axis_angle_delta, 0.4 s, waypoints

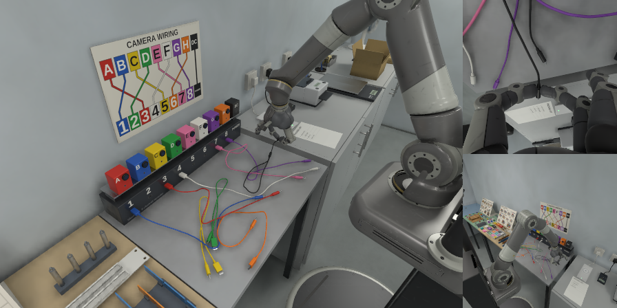R 571 -56 929, 10 -25 -96, 99 -3 11, 3, tips 0 -16 158, 30 96 176, 0 10 160, -30 95 176. Base. Camera 1 725 1558, 59 -54 -60, -67 -75 1

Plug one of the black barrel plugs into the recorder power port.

position: 1.7 0.9 2.0; rotation: 0.05 -0.21 0.98 23.7; gripper: 0.0; thumb: 0.0 1.3 -0.8; index: 0.0 0.3 -0.1; middle: 0.0 -2.0 -1.2; ring: 0.0 0.4 -0.1
base: 0.0 0.0 0.0
